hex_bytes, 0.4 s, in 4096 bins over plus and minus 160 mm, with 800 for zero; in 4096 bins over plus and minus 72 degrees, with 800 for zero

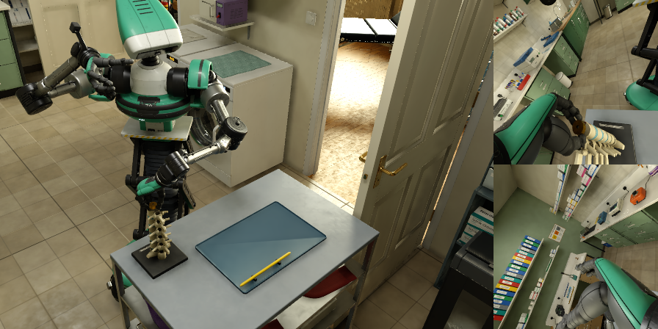R -337 489 1160, 94 -10 -32, -29 24 -92, 96, tips 15 -12 123, 21 106 124, 4 106 125, -13 107 122, -28 104 102. L -276 945 1135, 0 100 1, 98 0 -22, 23, tips 14 -24 125, 24 -63 126, 6 -62 125, -10 -41 56, -22 -42 51. Base. Camera 1190, 3 56 83, 100 -5 0

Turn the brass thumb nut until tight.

8008008008008008000008008008008008008008008008008008008008008008007F18197FD7F98082ECA2E7FB83D8038027967FE8007A17FF80381483380480F82C800800800
